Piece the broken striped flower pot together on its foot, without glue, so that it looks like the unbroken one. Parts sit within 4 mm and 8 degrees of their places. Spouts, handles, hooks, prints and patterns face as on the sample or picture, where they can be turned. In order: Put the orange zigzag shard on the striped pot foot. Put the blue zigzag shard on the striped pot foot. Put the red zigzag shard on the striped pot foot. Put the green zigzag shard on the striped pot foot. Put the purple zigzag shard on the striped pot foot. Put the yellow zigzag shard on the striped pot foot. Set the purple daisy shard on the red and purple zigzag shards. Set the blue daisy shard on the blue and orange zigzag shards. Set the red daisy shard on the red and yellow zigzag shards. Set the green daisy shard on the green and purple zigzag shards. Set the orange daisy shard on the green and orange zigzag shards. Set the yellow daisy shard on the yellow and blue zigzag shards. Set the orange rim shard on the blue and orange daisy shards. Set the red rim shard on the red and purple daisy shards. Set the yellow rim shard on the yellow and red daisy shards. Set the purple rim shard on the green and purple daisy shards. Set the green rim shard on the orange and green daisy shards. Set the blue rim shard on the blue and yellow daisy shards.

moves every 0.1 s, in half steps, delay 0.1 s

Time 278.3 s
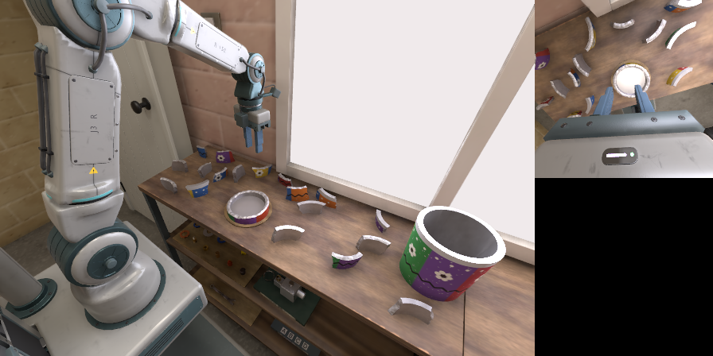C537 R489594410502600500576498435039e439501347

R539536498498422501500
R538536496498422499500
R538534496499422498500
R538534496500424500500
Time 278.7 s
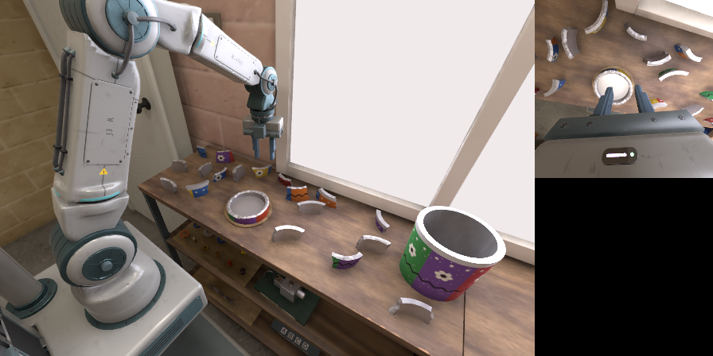C537 R497602410503600499599497487039e447504349

R538536496498424501500
R538536496498422499500
R538536496498422499500
R538536496498424501500
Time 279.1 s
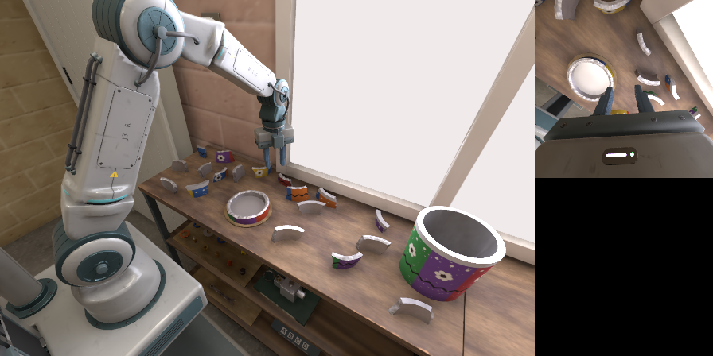C537 R505610409503600499591498542039e455508351

R539536498498424501500
R541534497498422501500e550524492
R538534496498424501500
R538536496498428499500
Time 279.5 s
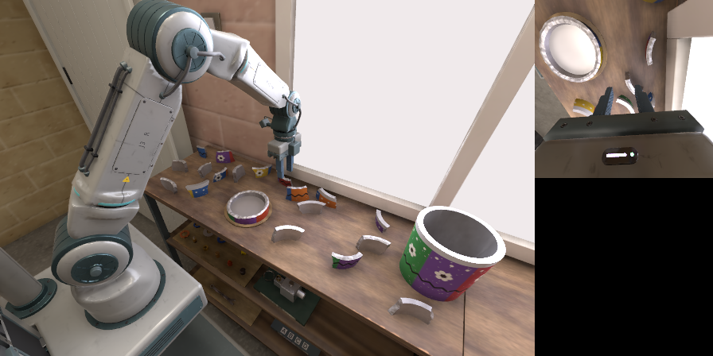C537 R513616408503600498560499580039e463512350

R534536497498432499500
R528530496498442501500
R522524496500454500500
R514520498500468500500
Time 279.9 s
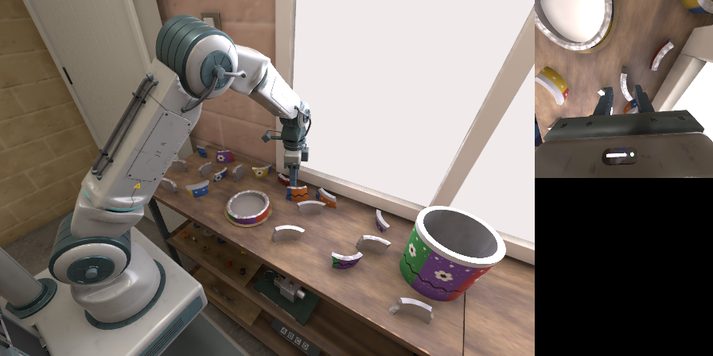C537 R520624407504600498514501599039e473518349

R508518500500480500500
R506510500
hold
hold
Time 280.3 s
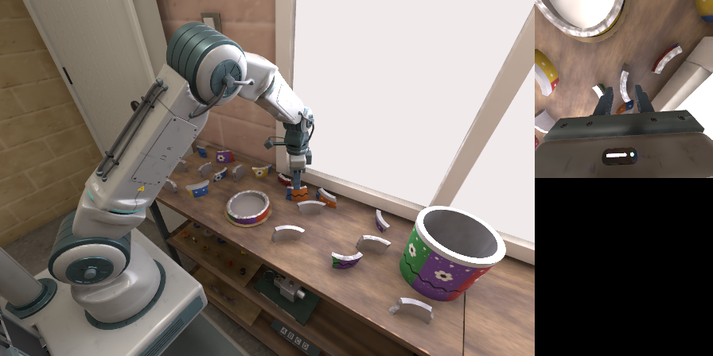C537 R521626407505600499505501600039e475520349

hold
R500508500
R501518498500498500500
R503532497
R504540499499500498500
